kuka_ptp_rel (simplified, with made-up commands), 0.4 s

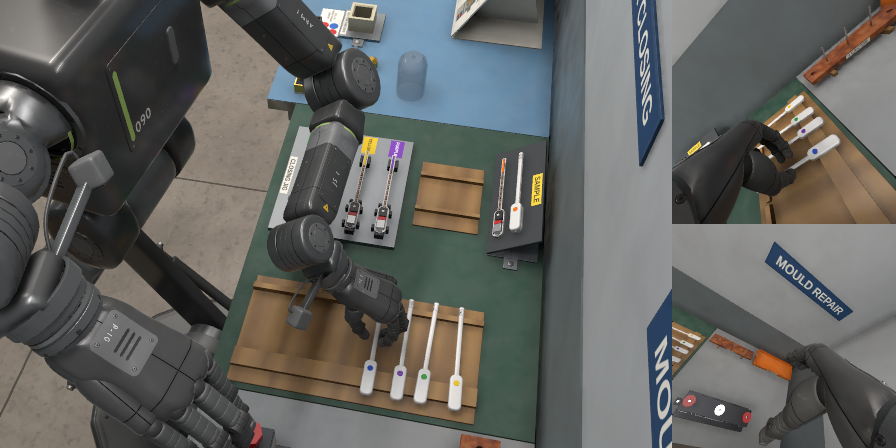R joints 40 111 -9 125 105 -73 31, 311 -384 494, 0 0 -100, 100 0 0, 96, tips 15 -12 123, 21 106 124, 4 106 125, -13 107 122, -28 104 102. L joints 38 13 -84 98 0 -92 91, 375 -20 38, 4 1 -100, -99 -16 -4, 14, tips 15 -32 125, 23 -61 125, 6 -62 125, -10 -40 66, -21 -39 59. Torso joints 380. Base. Camera 532 -590 1102, -22 56 -80, 93 36 0

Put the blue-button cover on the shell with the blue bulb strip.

L: PTP_REL {A1 -0.01, A2 -0.82, A3 0.17, A4 -1.45, A5 -0.11, A6 0.80, A7 0.00}
L: GRIP(14.7)
